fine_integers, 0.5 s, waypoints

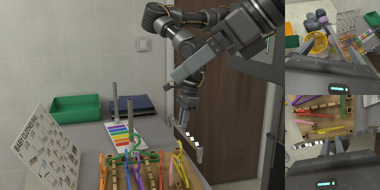R 399 -25 1051, 18 0 -98, -4 -100 -1, 18. L 592 451 1379, 59 -50 -64, -64 -77 0, 110. Base. Camera 784 865 1472, -24 -92 -30, -97 26 -3
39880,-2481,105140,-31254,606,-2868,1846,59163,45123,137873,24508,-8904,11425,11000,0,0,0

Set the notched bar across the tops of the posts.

46734,-19404,113690,-31221,-738,-3141,21,59151,45086,137885,24518,-8906,11422,11000,-2,0,1
